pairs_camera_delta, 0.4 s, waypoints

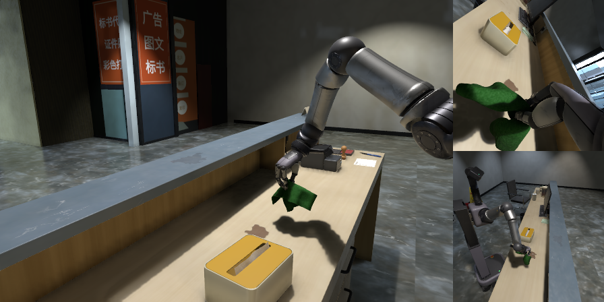R 195 113 1000, -3 97 26, -91 8 -42, 3, tips 15 27 105, 18 43 106, 1 42 106, -11 38 102. Camera 481, -1 -97 -24

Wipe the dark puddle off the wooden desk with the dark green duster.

position x=-7 y=+92 z=+7 rotation rx=-1.1 ry=-0.4 rz=-2.5 grip=-3 thumb thumb_x=+2 thumb_y=+33 thumb_z=-17 index index_x=-3 index_y=-22 index_z=-11 middle middle_x=+3 middle_y=-10 middle_z=-6 ring ring_x=+0 ring_y=+0 ring_z=-1
